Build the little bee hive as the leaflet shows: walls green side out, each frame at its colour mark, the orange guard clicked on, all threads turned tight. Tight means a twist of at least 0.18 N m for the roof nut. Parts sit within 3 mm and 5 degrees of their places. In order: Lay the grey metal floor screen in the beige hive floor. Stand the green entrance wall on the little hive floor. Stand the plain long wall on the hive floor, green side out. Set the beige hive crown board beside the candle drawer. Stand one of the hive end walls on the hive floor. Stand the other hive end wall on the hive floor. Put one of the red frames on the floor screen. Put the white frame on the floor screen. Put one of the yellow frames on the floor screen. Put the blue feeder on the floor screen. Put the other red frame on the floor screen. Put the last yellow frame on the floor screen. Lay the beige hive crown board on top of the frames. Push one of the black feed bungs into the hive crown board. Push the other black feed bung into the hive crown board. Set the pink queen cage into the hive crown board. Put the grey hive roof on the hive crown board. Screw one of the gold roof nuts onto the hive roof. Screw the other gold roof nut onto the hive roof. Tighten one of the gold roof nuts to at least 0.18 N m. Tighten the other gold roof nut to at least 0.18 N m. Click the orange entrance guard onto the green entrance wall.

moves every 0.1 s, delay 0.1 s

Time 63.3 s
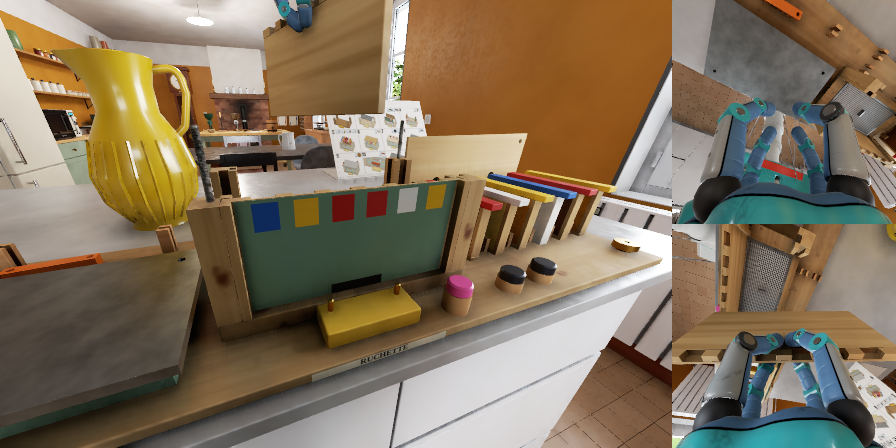C524 R492474335500600501504499600011t500490622i511500622m500514623r486500622e558436309 L435486293499600501492499600030t500522623i522500623m500478623r478500623e382442245 E483524

R504492493500454500500i467501473r533501472
R504494502500453499500t500521485i467502473r533501472
R503497508500454499500i467502473r533502472
R502505511500460500500i467502473r533502472
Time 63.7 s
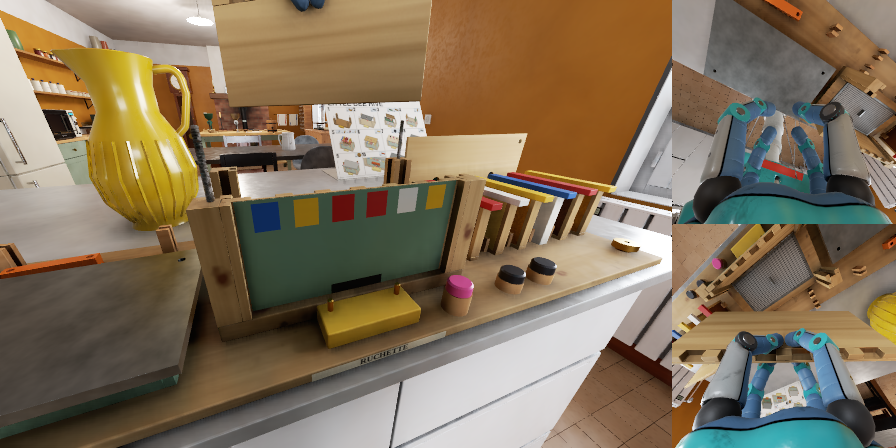C524 R493471332500600500441500581011t500490621i511500622m500514623r486500622e559437310 L435486293499600501492499600030t500522623i522500623m500478623r478500623e382442245 E483524

R503514510500469500500i467502473r533502472
R502527507500481500500i467502473r533502472e507513505
R501534503500491500500i467502473r533502472e508515506
R501529500i467502473r533502472
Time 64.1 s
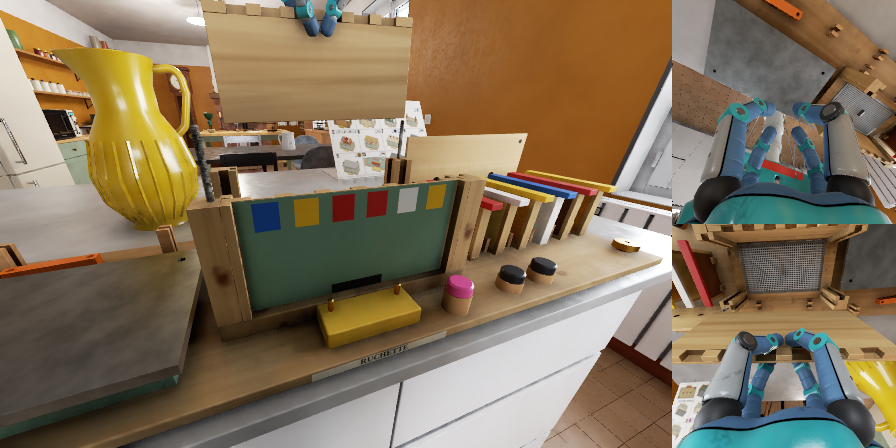C524 R494478336500600500411500545011t500490621i511500622m500514623r486500622e560442312 L435486293499600501492499600030t500522623i522500623m500478623r478500623e382442245 E483524

R501519499i467502473m499465470r534502472
R500508499501500500500i467502473m499465470r534502472
Ri467502473m499465470r534502472
Ri467502473m499465470r534502472
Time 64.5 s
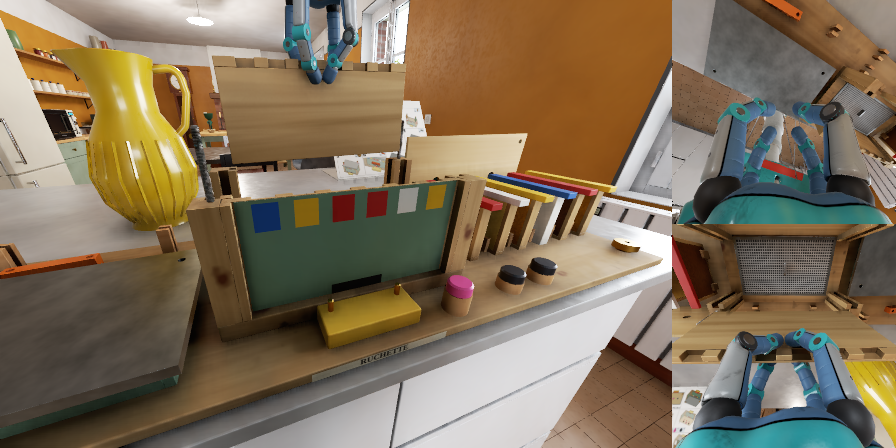C524 R494488337500600500409500542011t500490621i511500622m500514623r486500622e562447314 L435486293499600501492499600030t500522623i522500623m500478623r478500623e382442245 E483524

Ri467502473m499465470r534502471
Ri467502473m499465470r534502471
Ri467502473m499465470r534502471
Ri467502473m499465470r534502471
Ri467502473m499465470r534502471
Ri467503474m499465470r534502472
R500499498500500502500i467503474m499465470r534502472
R500501497500500503500i467503474m499465470r534503472
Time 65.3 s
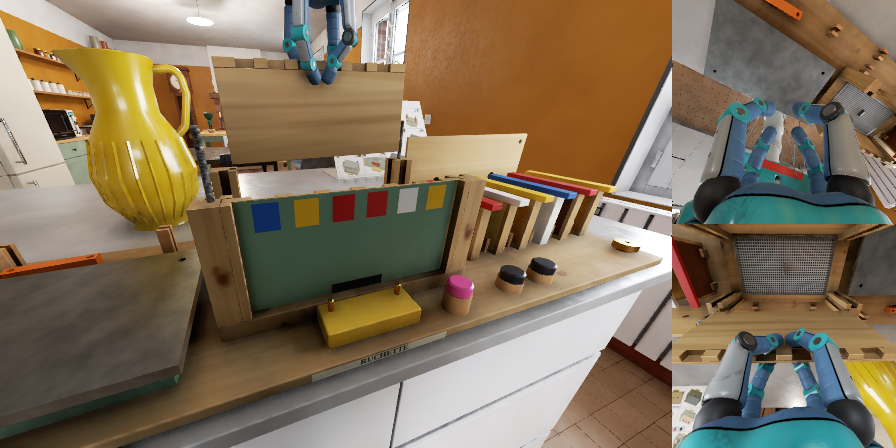C524 R494488337500600500409500542011t500490621i511500622m500514623r486500622e562447314 L435486293499600501492499600030t500522623i522500623m500478623r478500623e382442245 E483524

R500502497500500503500i467503473r534503471
R501502498500500503500t500520486i467503473m499465470r534503471
R501502498i467503473m499465470r534503471
R502501499i468503473m499465469r534503471
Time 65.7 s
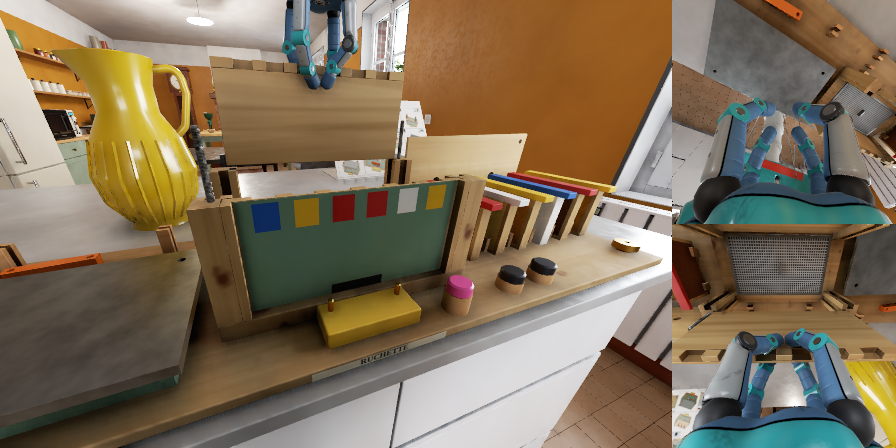C524 R494489336495600500409496542011t500490621i511500622m500514623r486500622e565448314 L435486293499600501492499600030t500522623i522500623m500478623r478500623e382442245 E483524

R502500499i468503473m499465469r534503471
R502501500i468503473m499465469r534503471
R501502499500500499500i468503473m499465469r534503471
R499502499i468503473m499465469r534503471
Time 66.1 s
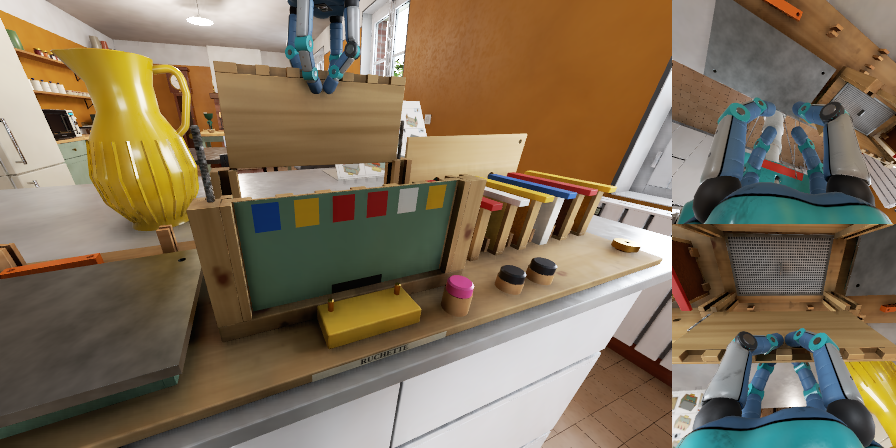C524 R495491336495600500410496542011t500490621i511500622m500514623r486500622e566449315 L435486293499600501492499600030t500522623i522500623m500478623r478500623e382442245 E483524

R499500498500500499500i468503474m499465469r534503471
Ri468503474m499465469r534503471
Ri468503474m499465469r534503471
Ri468503474m499465469r534503471
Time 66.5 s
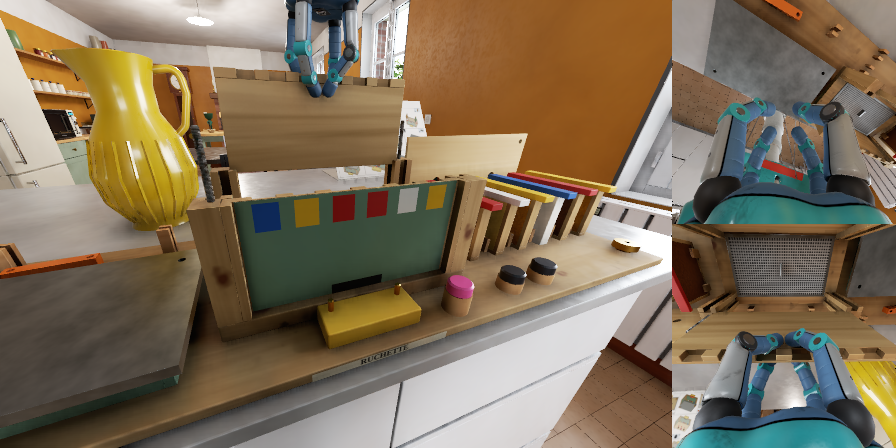C524 R494491336497600500409497542011t500490621i511500622m500514623r486500622e565449315 L435486293499600501492499600030t500522623i522500623m500478623r478500623e382442245 E483524

Ri468503474m499465469r534503471
Ri468503474m499465469r534503471
Ri468503474m499465469r534503471
Ri468503474m499465469r534503471
Rt500520487i468503474m499465469r534503471
R500500499i468503474m499465469r534503471
R500503499i468503474m499465469r534503471
R500510499i468503474m499464468r534503470
R500517500i468503474m499465468r534503470
R500524500500501499500i468503474m499465468r534503470
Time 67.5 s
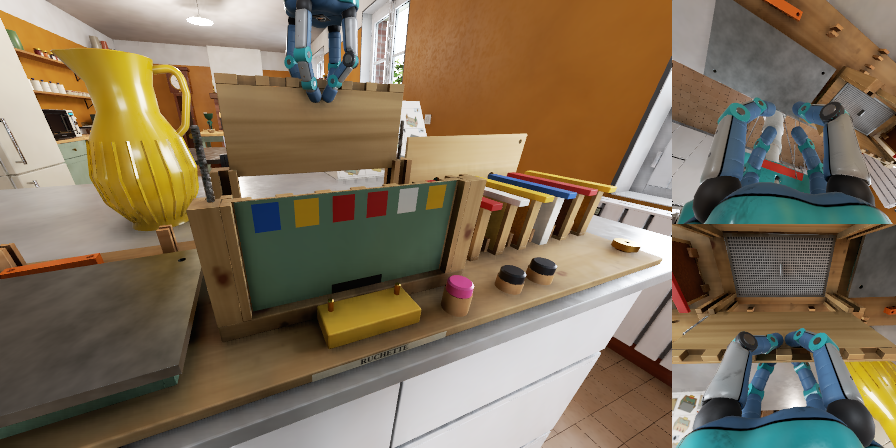C524 R494494336497600500409497542011t500490622i511500622m500514623r486500622e565450315 L435486293499600501492499600030t500522623i522500623m500478623r478500623e382442245 E483524

R500528499i468503474m499464468r534503470
R500530499i468503474m499464468r534503470
R500530500i468503474m499465468r534503470
R500527500i468503474m499465468r534503470
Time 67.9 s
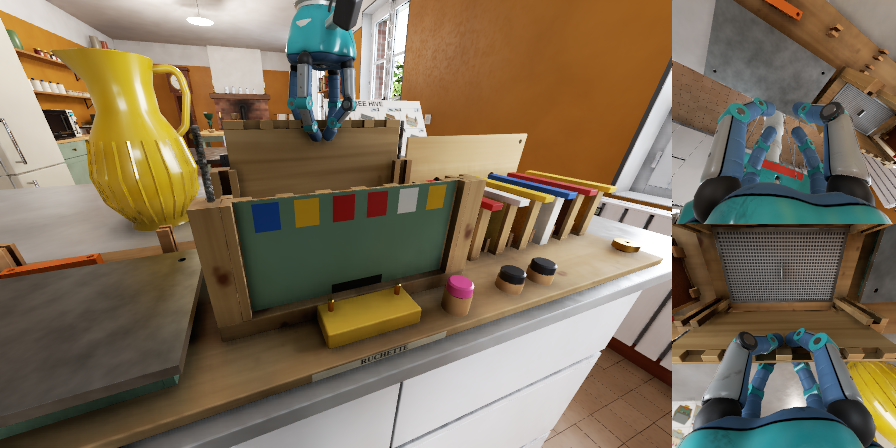C524 R494506336498600500410498543011t500490622i511500622m500514623r486500622e565456316 L435486293499600501492499600030t500522623i522500623m500478623r478500623e382442245 E483524

R500522500i468504474m499465468r534503470
R500515499500500499500i468504474m499465468r534503470
R500510499i468504474m499465468r534503470
R500505500i468504474m499464468r534503470
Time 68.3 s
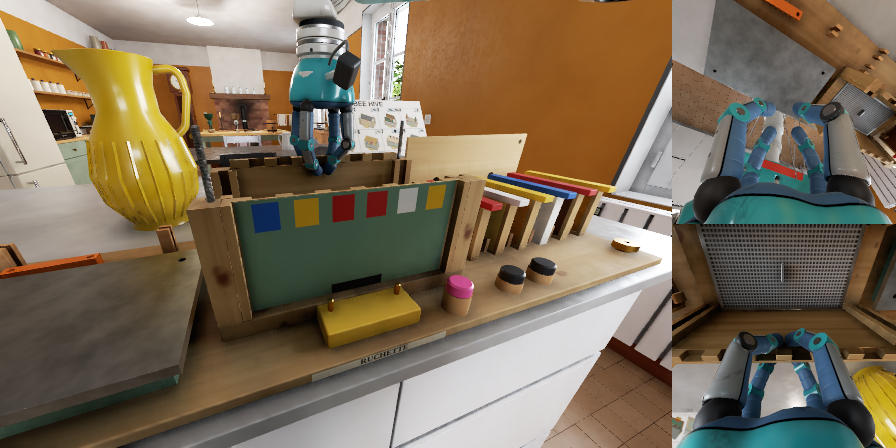C523 R494517336498600500410498543011t500490622i511500622m500514622r486500622e565462317 L435486293499600501492499600030t500522623i522500623m500478623r478500623e382442245 E483524

R501504499i468504474m499465468r534503470
Ri468504475m499465469r534503470
Rt500519487i468504475m499464469r534503470
Ri468504475m499464469r534503470
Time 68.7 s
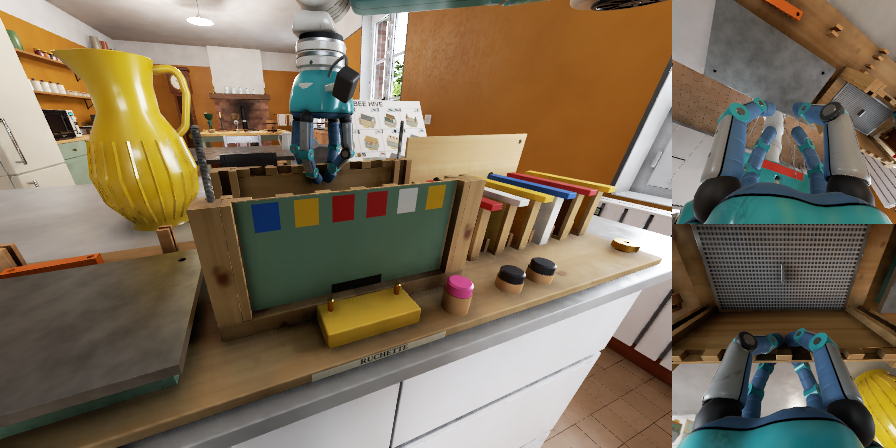C523 R494519336498600500410498543011t500489622i511500622m500514622r486500622e565463317 L435486293499600501492499600030t500522623i522500623m500478623r478500623e382442245 E483524

Ri468504475m499464469r534503470
R501500500t500515491i474502482m499471478r528502479
Rt500505497i490501495m500489494r511501494
Rt500499500i501500500m500501500r499500500
Rt500498500i502500500m500502500r498500500
Rt500497500i503500500m500503500r497500500
Rt500496500i504500500m500504500r496500500
Rt500492500i508500500m500506500r493500500
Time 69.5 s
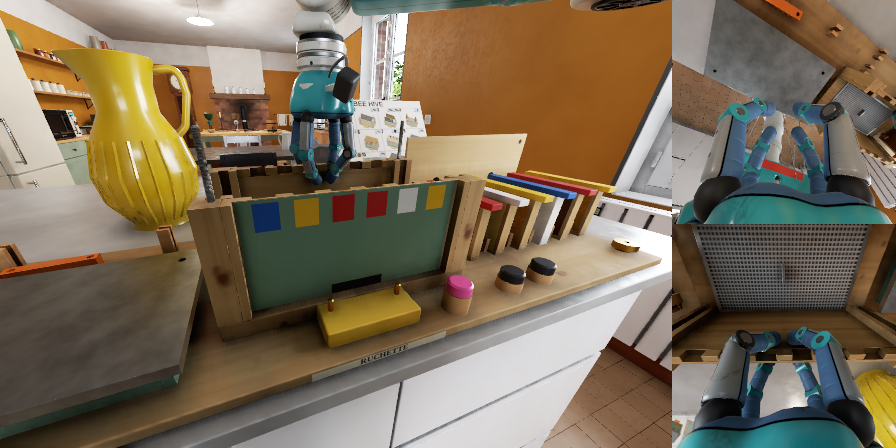C523 R494519336498600500410499543018t500486622i514500623m500517623r483500622e565463317 L435486293499600501492499600030t500522623i522500623m500478623r478500623e382442245 E483524

Rt500492500i509500500m500506500r493500500
Rt500495501i506500501m500503501r497500501
hold
R500497498
